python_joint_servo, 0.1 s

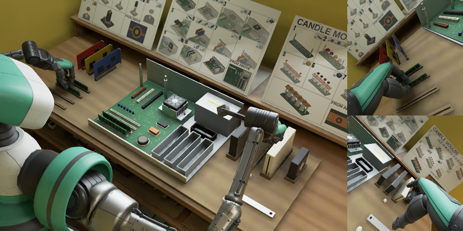R joints -24 81 59 102 84 -79 3, 459 -510 182, 1 -1 -100, 100 0 1, 72, tips 15 -12 123, 16 106 124, 6 44 75, -10 40 66, -21 39 60. L joints 92 70 -85 110 66 -58 36, 554 268 43, 0 0 -100, -99 17 0, 0, tips 15 -39 124, 24 -53 126, 6 -53 125, -10 -40 64, -21 -40 58. Torso joints 214. Base. Camera -352 -671 1026, 65 35 -68, 47 -88 0
right.servo_j([-0.419, 1.408, 1.033, 1.773, 1.467, -1.381, 0.056])
right.gripper.move(0.072)
right.move_thumb(0.015, -0.012, 0.123)
right.move_index(0.016, 0.106, 0.124)
right.move_middle(0.006, 0.044, 0.075)
right.move_ring(-0.010, 0.040, 0.066)
right.move_little(-0.021, 0.039, 0.060)
left.servo_j([1.601, 1.224, -1.480, 1.914, 1.159, -1.009, 0.625])
left.gripper.move(0.000)
left.move_thumb(0.015, -0.039, 0.124)
left.move_index(0.024, -0.053, 0.126)
left.move_middle(0.006, -0.053, 0.125)
left.move_ring(-0.010, -0.040, 0.064)
left.move_little(-0.021, -0.040, 0.058)
torso.move(0.214)
base.move(0.000, 0.000, 0.000)

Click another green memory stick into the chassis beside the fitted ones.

right.move_index(0.015, 0.106, 0.124)
left.servo_j([1.609, 1.222, -1.473, 1.913, 1.169, -1.021, 0.621])
left.move_thumb(0.017, -0.056, 0.117)
left.move_index(0.022, -0.043, 0.122)
left.move_middle(0.005, -0.045, 0.121)
left.move_ring(-0.010, -0.040, 0.061)
left.move_little(-0.021, -0.039, 0.056)
